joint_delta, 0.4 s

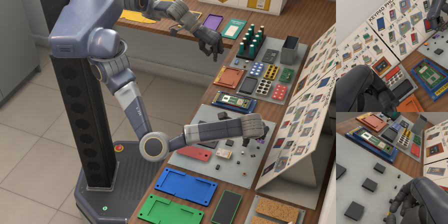R joints 46 56 -58 65 82 -87 -59, 532 -233 783, -13 5 -99, 36 93 1, 0, tips 18 36 106, 19 54 108, 6 43 69, -10 41 61, -21 40 55. L joints 74 50 -95 136 30 -66 30, 409 116 879, 27 -13 -95, -86 42 -30, 0, tips 21 -44 81, 17 -47 124, 6 -44 74, -10 -40 66, -22 -38 59. Torso joints 480. Base. Camera 439 -1351 1992, -11 72 -69, 99 10 -6

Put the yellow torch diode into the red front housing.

R436495478560478556625500t501503499i500497499m500500500r500500500l501499500 L498501503500502498501500t500500500i500500501m500500500r500500501l500500500 T499
